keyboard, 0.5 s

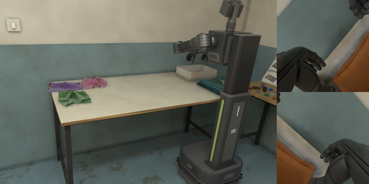R 702 493 2304, -6 99 13, -43 -14 89, 44, tips 13 11 105, 18 68 105, 3 68 105, -10 68 102, -23 70 92. L 550 494 2227, -6 99 12, 22 13 -97, 44, tips 13 -11 105, 18 -68 105, 4 -67 105, -11 -68 102, -24 -69 92. Base. Camera 658, 2 36 93, 100 -6 0

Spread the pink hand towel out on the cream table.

R> d11 r11 s36 k1 l1 L> d10 r11 s35 k2 e1 l1
